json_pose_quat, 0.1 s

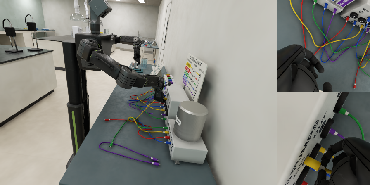R 576 -53 144, 34 80 -50, -1 -53 -85, 0, tips 15 32 90, 18 45 91, 6 38 53, -9 36 47, -18 35 43. L 328 246 366, -26 -91 -32, -43 -18 88, 11, tips 14 -23 91, 14 -56 92, 6 -37 62, -9 -33 55, -18 -33 50. Base. Camera 406 -1061 628, -2 91 -41, 99 6 9
{"right": {"position": [0.576, -0.053, 0.144], "rotation": [0.477, -0.862, 0.088, -0.147], "gripper": 0.000, "thumb": [0.015, 0.032, 0.090], "index": [0.018, 0.045, 0.091], "middle": [0.006, 0.038, 0.053], "ring": [-0.009, 0.036, 0.047], "little": [-0.018, 0.035, 0.043]}, "left": {"position": [0.328, 0.246, 0.366], "rotation": [0.584, 0.768, -0.261, 0.027], "gripper": 0.011, "thumb": [0.014, -0.023, 0.091], "index": [0.014, -0.056, 0.092], "middle": [0.006, -0.037, 0.062], "ring": [-0.009, -0.033, 0.055], "little": [-0.018, -0.033, 0.050]}, "base": [0.000, 0.000, 0.000]}

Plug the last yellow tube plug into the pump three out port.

{"right": {"position": [0.578, -0.052, 0.145], "rotation": [0.477, -0.862, 0.087, -0.147], "gripper": 0.009, "thumb": [0.014, 0.023, 0.090], "index": [0.015, 0.056, 0.091], "middle": [0.006, 0.036, 0.061], "ring": [-0.009, 0.034, 0.053], "little": [-0.017, 0.033, 0.048]}, "left": {"gripper": 0.012, "index": [0.014, -0.057, 0.092], "middle": [0.006, -0.036, 0.062], "ring": [-0.009, -0.034, 0.055]}}
